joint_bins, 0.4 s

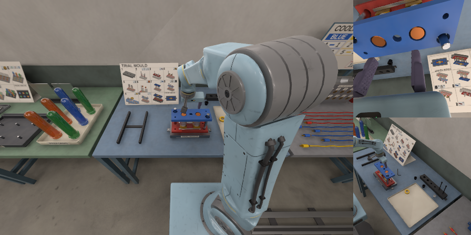R joints -43 13 -28 110 -12 60 -3, 479 133 207, 15 -1 -99, 0 100 -1, 60. Torso joints 430. Base. Head 0 47. Camera 20 185 617, 68 0 -73, 0 -100 0

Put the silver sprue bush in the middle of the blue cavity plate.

128 128 128 128 128 128 128 213 128 128 113 128 128 128
